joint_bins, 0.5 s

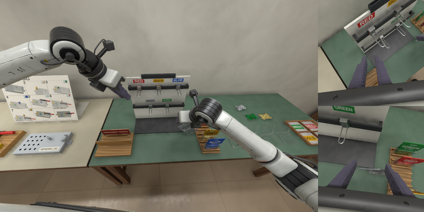R joints 44 26 -54 113 -150 95 50, 515 -93 892, 50 8 -86, 16 -99 0, 78. L joints 91 58 -77 117 -100 81 40, 505 206 1047, 42 -16 -89, -34 -94 1, 22. Torso joints 380. Base. Head 7 45. Camera 151 9 1352, 71 8 -70, 12 -99 0

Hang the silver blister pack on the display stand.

126 137 132 130 132 124 124 219 128 128 128 128 128 128 128 43 128 128 128 128 128 128
